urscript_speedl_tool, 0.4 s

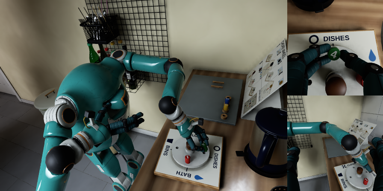R -136 423 499, 62 7 78, 78 -4 -62, 126, tips 0 -75 146, 12 74 147, -12 74 147. L 141 687 533, 52 81 -26, -45 0 -89, 13, tips 0 15 145, 12 -16 146, -12 -14 146. Base. Camera 777, -9 59 80, 99 15 0

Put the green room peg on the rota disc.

speedl(in_tool([0.000, 0.000, 0.000, 0.00, 0.00, 0.00]), a=5) # right
rq_move(0) # right
set_thumb([0.000, 0.000, 0.000]) # right
set_index([0.000, 0.000, 0.000]) # right
set_middle([0.000, 0.000, 0.000]) # right
speedl(in_tool([-0.002, -0.001, 0.006, -0.04, -0.58, -0.03]), a=5) # left
rq_move(255) # left
set_thumb([0.000, 0.000, 0.000]) # left
set_index([0.000, 0.000, 0.000]) # left
set_middle([0.000, 0.000, 0.000]) # left
set_base([0.000, 0.000, 0.000])
